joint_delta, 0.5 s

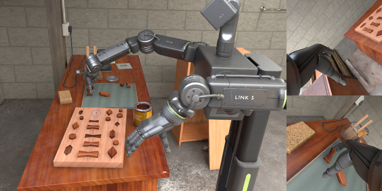R joints 98 34 -123 62 72 -75 106, 647 -372 63, 0 1 -100, 31 -95 0, 80, tips 12 -7 104, 20 86 105, 5 86 105, -8 34 55, -18 33 50. L joints 47 127 -40 123 112 -50 9, 353 446 272, 0 0 -100, -100 0 0, 81, tips 13 10 103, 18 -89 104, 3 -90 105, -11 -90 102, -24 -88 86. Torso joints 789. Base. Camera 393 1040 720, -3 -90 -44, -100 1 4

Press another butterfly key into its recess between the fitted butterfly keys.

R465478518373522487472499t500501500i500500500m500500500r500500500l500500500 B500500500
